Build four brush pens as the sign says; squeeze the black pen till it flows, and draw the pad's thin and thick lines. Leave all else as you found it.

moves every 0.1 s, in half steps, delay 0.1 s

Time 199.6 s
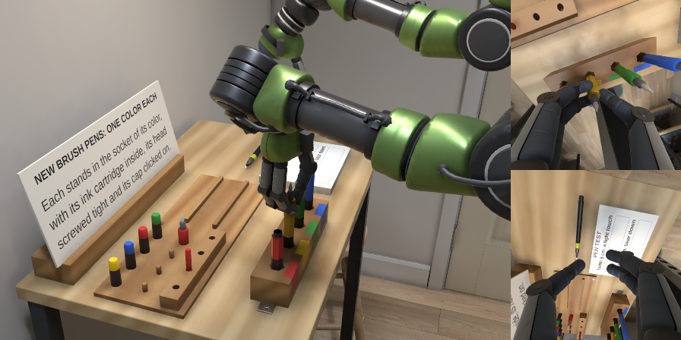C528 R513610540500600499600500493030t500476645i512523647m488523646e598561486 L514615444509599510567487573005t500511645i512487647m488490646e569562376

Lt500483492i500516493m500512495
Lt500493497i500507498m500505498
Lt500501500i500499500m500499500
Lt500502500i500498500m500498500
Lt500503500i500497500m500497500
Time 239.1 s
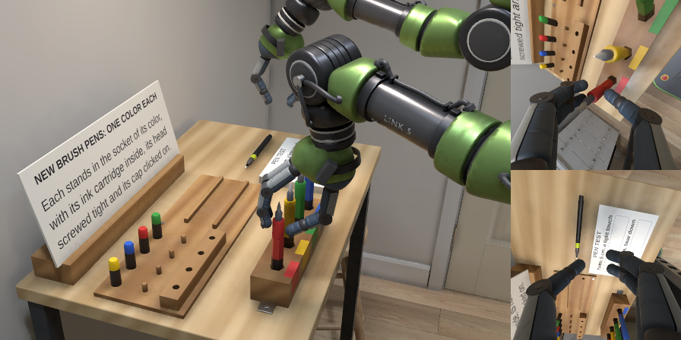C528 R512610540500600500600500493030t500476645i512523647m488523646e598561486 L510615430452587493586549512022t500520646i512481647m488481647e578562367

L499498506502394500500t500494500i500505500m500506500
L500498504500418498500t500494500i500505500m500506500
L500500502500444498500t500500499i500505500m500501499
L500498500500470500500i500505500
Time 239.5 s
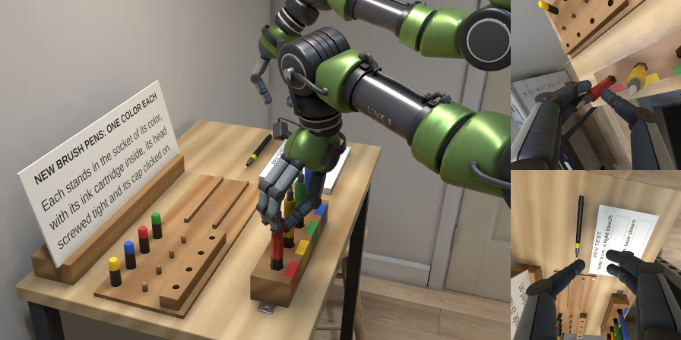C528 R512610540500600499600500493030t500476645i512523647m488523646e598561486 L510615431463587469567548556013t500516646i512486647m488485648e574562372

Lt500494498i500502499m500505498
Lt500490497i500503498m500509498
Lt500489497i500503498m500509498
Lt500491497i500504498m500509497
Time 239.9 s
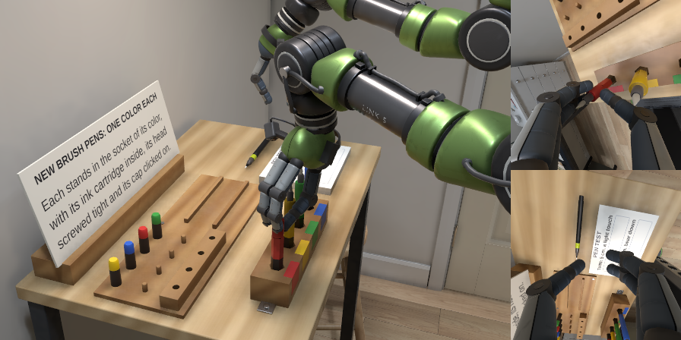C528 R512610540500600499600500493030t500476645i512523647m488523646e598561486 L510615431464587467564549560010t500514645i512487646m488485647e574562372

L502500498500502500500
L502500496502512500500
L505502494502530500500
L505502490500556500500
